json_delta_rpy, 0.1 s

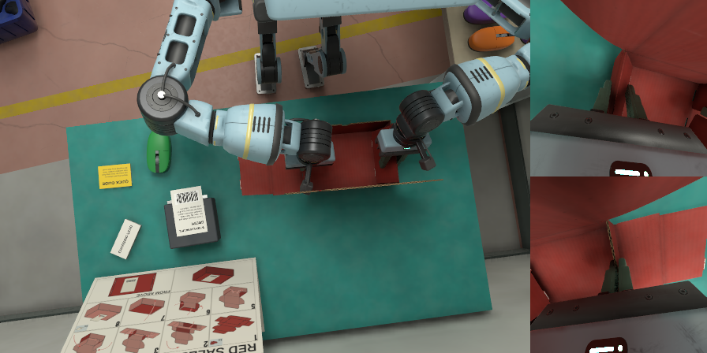R 525 -85 848, 16 -1 -99, -4 -100 0, 3. L 544 129 858, 40 -9 -91, -3 -100 8, 26. Base. Camera 603 -209 1869, -6 2 -100, 13 99 1

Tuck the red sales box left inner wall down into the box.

{"right": {"grip": 0.00}, "left": {"position": {"x": 0.1, "y": 3.0, "z": -6.9}, "rotation": {"roll": 1.9, "pitch": -0.7, "yaw": -0.2}, "grip": 0.14}}
